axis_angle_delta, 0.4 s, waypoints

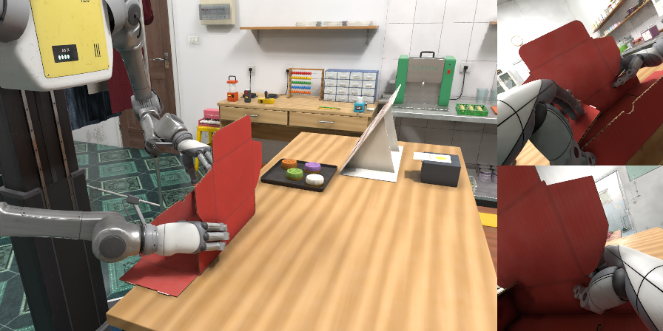R 545 -76 902, 17 87 -46, 96 -5 26, 0, tips 21 60 128, 24 73 135, 7 69 135, -12 66 131. L 418 100 936, 43 -25 -87, -83 27 -49, 63, tips 12 -11 134, 24 -90 135, 7 -90 135, -11 -86 132. Base. Camera 943 -759 1366, -38 85 -35, 91 41 -1

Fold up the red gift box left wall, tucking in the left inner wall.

right position: -0.3 0.0 -0.9; rotation: -0.24 0.97 -0.05 1.3; thumb: 0.1 1.5 -0.9; index: -0.2 -2.0 -0.6; middle: -0.1 -1.0 -0.4; ring: 0.0 -0.5 -0.2
left position: 0.2 -0.1 -0.8; rotation: 0.63 0.54 -0.56 9.5; gripper: 6.0; thumb: 0.0 -0.1 0.1; index: 0.0 0.2 0.0; middle: 0.0 0.2 0.0; ring: 0.0 0.2 0.0
base: 0.0 0.0 0.0
